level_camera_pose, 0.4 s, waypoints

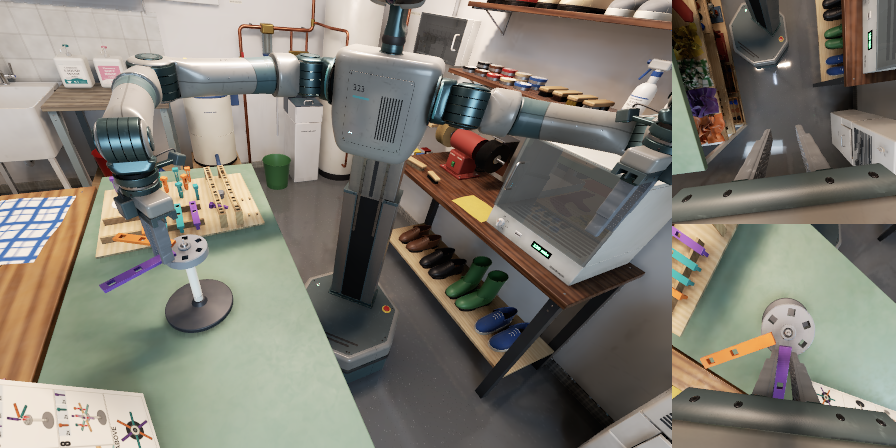R -329 488 487, 0 100 0, 79 0 -61, 21. L 573 323 487, 1 100 1, 91 -1 40, 44. Base. Camera 1595, 6 60 79, 100 -10 0
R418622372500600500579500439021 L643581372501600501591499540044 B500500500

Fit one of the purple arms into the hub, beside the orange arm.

R418622372500600501579500438036
